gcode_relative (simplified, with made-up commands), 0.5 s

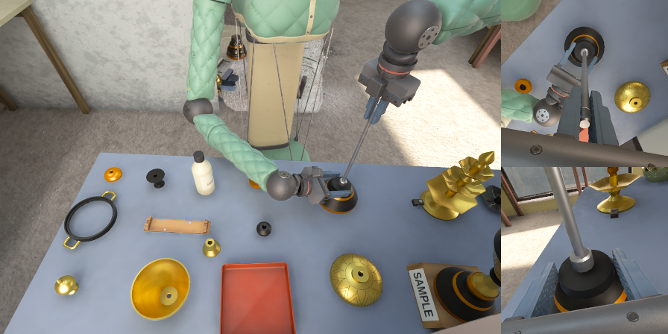R 673 68 76, -10 96 -25, 100 10 0, 63. L 672 73 355, 0 0 -100, 90 43 0, 10. Base. Camera 1137 -276 792, -62 7 -78, 12 99 0

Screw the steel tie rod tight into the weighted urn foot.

T1 G91 G1 X0.0 Y0.0 Z0.0 A0.0 B0.0 C0.0 S53.3
T2 G91 G1 X0.0 Y0.0 Z0.0 A0.0 B0.0 C23.7 S19.9
